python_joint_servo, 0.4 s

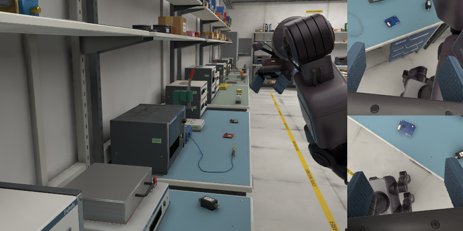R joints 165 24 54 130 47 112 -129, 238 -434 1328, 62 4 -78, -5 -99 -9, 94. L joints 105 51 -2 138 -72 85 44, 364 62 1337, 17 -85 -49, -98 -20 3, 94. Torso joints 152. Camera 1079 314 1467, -53 -82 -21, -84 54 0
right.servo_j([2.883, 0.426, 0.943, 2.263, 0.825, 1.956, -2.245])
right.gripper.move(0.094)
left.servo_j([1.828, 0.890, -0.043, 2.407, -1.257, 1.481, 0.761])
left.gripper.move(0.094)
torso.move(0.152)

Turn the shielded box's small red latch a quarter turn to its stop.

right.servo_j([2.747, 0.543, 1.131, 2.294, 1.095, 1.844, -2.189])
right.gripper.move(0.090)
